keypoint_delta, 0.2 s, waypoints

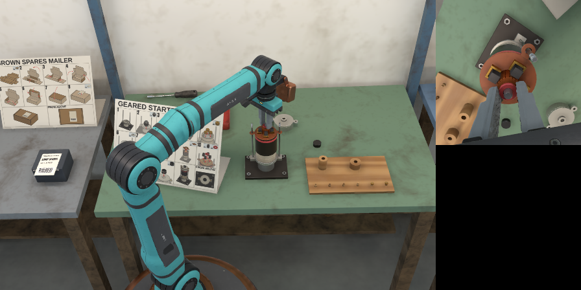R 88 1164 1347, 0 100 0, -69 0 73, 21. Base. Camera 1391, -5 68 73, 100 7 0

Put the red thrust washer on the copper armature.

R500507499486501515514501485 B500500500
